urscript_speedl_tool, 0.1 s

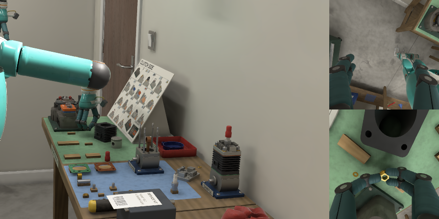R -265 525 1855, 1 100 0, -44 0 -90, 8, tips 0 -14 129, 12 11 131, -12 11 131. L -700 241 2163, 0 100 0, 63 0 -77, 126, tips 0 75 145, 12 -74 147, -12 -74 147. Base. Camera 544, 1 22 97, 100 -6 0

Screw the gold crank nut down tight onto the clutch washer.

speedl(in_tool([-0.015, -0.007, -0.186, 0.00, 0.00, 0.00]), a=5) # right
rq_move(255) # right
set_thumb([0.000, 0.000, 0.000]) # right
set_index([0.000, 0.000, 0.000]) # right
set_middle([0.000, 0.000, 0.000]) # right
speedl(in_tool([0.000, 0.000, 0.000, 0.00, 0.00, 0.00]), a=5) # left
rq_move(0) # left
set_thumb([0.000, 0.000, 0.000]) # left
set_index([0.000, 0.000, 0.000]) # left
set_middle([0.000, 0.000, 0.000]) # left
set_base([0.000, 0.000, 0.00])
